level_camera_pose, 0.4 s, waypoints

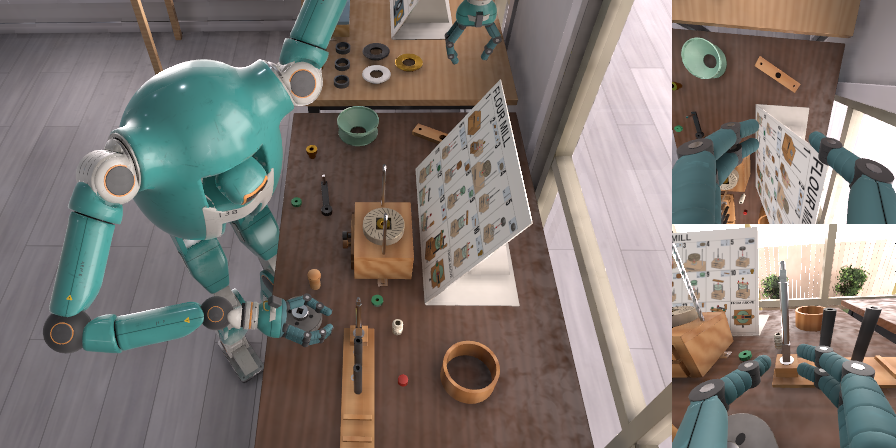R -63 1135 623, 98 20 1, 1 -1 -100, 28, tips 0 -23 145, 12 22 147, -12 22 147. L 293 868 1193, 1 100 -1, 100 -1 -1, 54, tips 0 36 145, 12 -35 146, -12 -35 147. Base. Camera 1221, -3 79 62, 100 3 0
R484784406598520501501499400028t500500500i500500500m500500500 L573717548501600499600499499054t500500500i500500500m500500500 B500500500

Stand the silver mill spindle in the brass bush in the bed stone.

R494790406598517497497499400028i500499500 Lt500501500
